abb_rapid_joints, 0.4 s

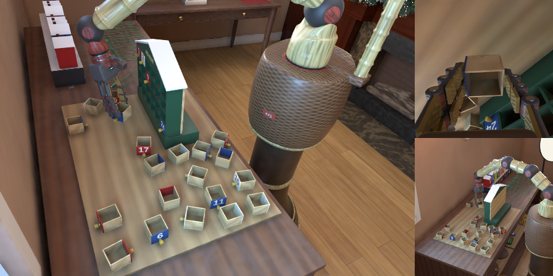R joints 34 58 19 52 9 65 28, 640 -365 121, -11 24 -96, -92 -39 1, 54. Torso joints 415. Camera 1095 444 778, -58 -48 -65, -70 70 11
MoveAbsJ [34.0,57.5,18.6,52.4,8.6,64.7,28.4], vmax, fine, tool0;
g_MoveTo 54.2;
Set_torso [414.6];

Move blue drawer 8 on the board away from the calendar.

MoveAbsJ [25.2,68.8,12.0,40.4,3.2,73.8,10.1], vmax, fine, tool0;
g_MoveTo 50.4;
